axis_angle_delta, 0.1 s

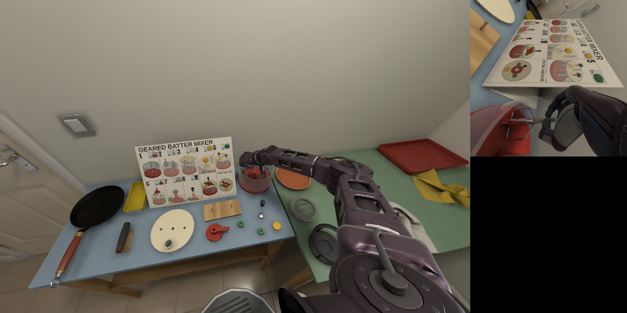R 600 -268 123, 33 -20 -92, 64 77 6, 0, tips 15 29 91, 16 46 92, 5 38 53, -9 36 47, -18 35 43. Base. Head -21 44. Camera 128 -32 703, 67 -25 -70, -36 -93 0

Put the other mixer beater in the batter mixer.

position: 0.0 0.0 0.0; gripper: 0.6; thumb: 0.0 -0.5 0.0; index: -0.1 0.5 0.0; middle: 0.0 0.0 0.0; ring: 0.0 -0.1 0.0; little: 0.0 0.0 0.0
base: 0.0 0.0 0.0
